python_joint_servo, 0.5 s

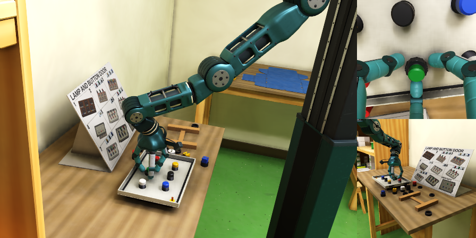R joints -2 40 32 -15 -110 -22, 499 -9 46, 0 0 -100, 91 41 0, 37, tips 0 -27 152, 23 13 152, -23 14 152. Torso joints 844. Base. Camera 682 971 696, -24 -88 -42, -97 22 9
arm.servo_j([-0.040, 0.697, 0.565, -0.257, -1.918, -0.387])
arm.gripper.move(0.037)
arm.move_thumb(0.000, -0.027, 0.152)
arm.move_index(0.023, 0.013, 0.152)
arm.move_middle(-0.023, 0.014, 0.152)
torso.move(0.844)
base.move(0.000, 0.000, 0.000)

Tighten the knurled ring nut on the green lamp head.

arm.servo_j([-0.038, 0.709, 0.536, -0.256, -1.899, -0.379])
arm.gripper.move(0.028)
arm.move_thumb(0.000, -0.022, 0.152)
arm.move_index(0.019, 0.011, 0.152)
arm.move_middle(-0.020, 0.012, 0.152)
